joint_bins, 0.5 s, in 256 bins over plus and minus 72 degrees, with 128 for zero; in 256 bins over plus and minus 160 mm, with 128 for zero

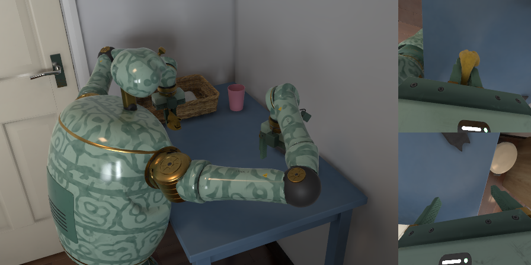R joints 128 66 -88 120 -119 130 -173, 450 -299 958, -1 0 -100, 3 -100 0, 110. L joints 125 51 -90 134 -110 112 -59, 404 185 912, 1 0 -100, 97 -26 1, 13. Torso joints 162. Base. Camera -359 -988 1707, 52 68 -52, 78 -63 -5

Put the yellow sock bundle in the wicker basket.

128 128 128 128 128 128 128 254 148 155 116 109 120 149 69 15 128 128 128 128
